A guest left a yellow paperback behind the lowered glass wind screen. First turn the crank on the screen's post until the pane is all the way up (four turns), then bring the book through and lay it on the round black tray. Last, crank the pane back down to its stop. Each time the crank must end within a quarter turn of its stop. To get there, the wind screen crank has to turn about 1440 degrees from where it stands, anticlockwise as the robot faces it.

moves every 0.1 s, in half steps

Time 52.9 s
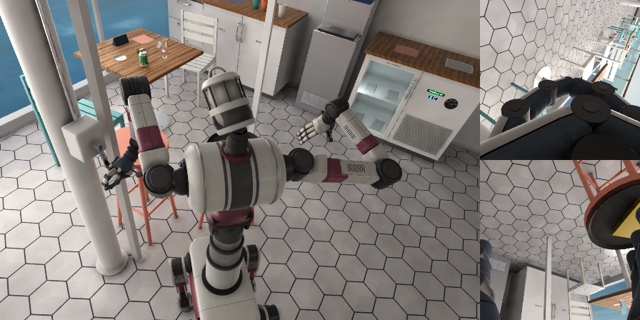C543 R610725539491594533403500475126t500425645i523574647m500574647r477574647e656700458 L384762469452553430476415453000t500516639i523540540m500507644r477538544e422655493

L440474398e464448450
L445450407e469426434
L452428419e482408422
L462408435e495392409
L473394454e509384398
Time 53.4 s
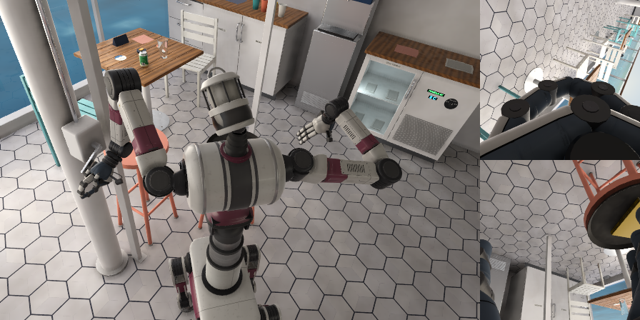C543 R610724539491594534403500475126t500425645i523574647m500574647r477574647e656700458 L372748448452552429476415454000t500516639i523540540m500507644r477538544e417642482

L487386476e525384392
L499382497e540390388
L512382521e552406396
L525386541e557420405
L537400562e556442429
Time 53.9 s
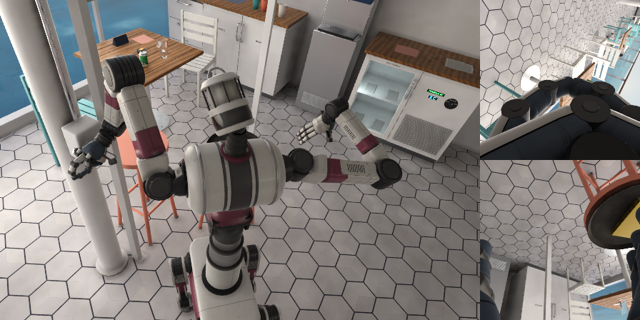C543 R610724538492594534403500475126t500425645i523574647m500574647r477574647e656700458 L373720449453554431475416452000t500516639i523540540m500507644r477538544e426621462

L545414577e554460453
L553436592e547478480
L560456602t500478493e541492506
L563482610e534506530
L563506610e530520552
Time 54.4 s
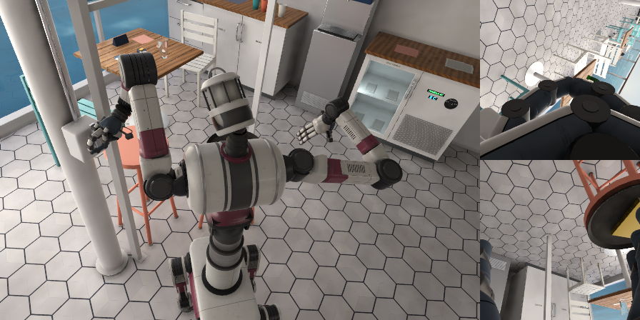C543 R610724538491594534403500475126t500425645i523574647m500574647r477574647e656700458 L386708471453556432473418450000t500516639i523540540m500507643r477538544e437617461

L562534607e523534567
L554556595e518546573
L546578580t500478493e512556577
L538596565e508562577
L525610545e502566574
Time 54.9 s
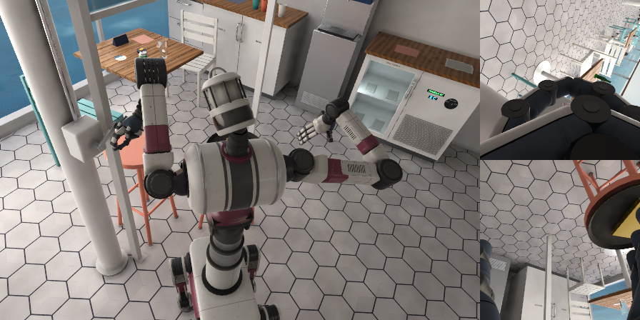C543 R610725538491594534403500475126t500425645i523574647m500574647r477574647e656700458 L397725491454556432474418450000t500517639i523540540m500507643r477539544e440629480

L513620524e497570567
L498618499e492566554
L486620478e484562543
L474610457e480554533
L463596438e476544522
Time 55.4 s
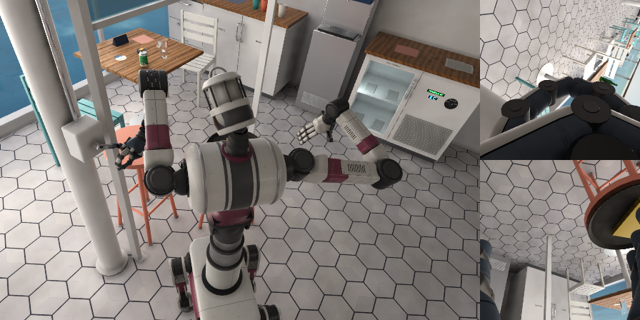C543 R610725539491594534403500475126t500425645i523574647m500574647r477574647e656700458 L396752488453554431475416451000t500517639i523540540m500507643r477539544e437648494

L454580420e471530510
L447558408e469516501
L440536398
L436512392
L438482397
